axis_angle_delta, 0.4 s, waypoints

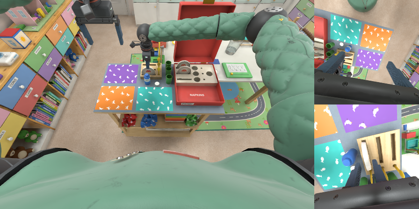R 754 63 880, -1 0 -100, 100 0 -1, 30. L 579 203 1162, 0 0 -100, 0 100 0, 110. Base. Head 0 60. Camera 131 3 1452, 49 0 -87, 0 -100 0

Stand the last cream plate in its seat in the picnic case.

right position: 0.0 0.0 -4.5; rotation: 0.55 -0.57 -0.61 0.8
left position: 0.0 0.0 0.0
base: 0.0 0.0 0.0
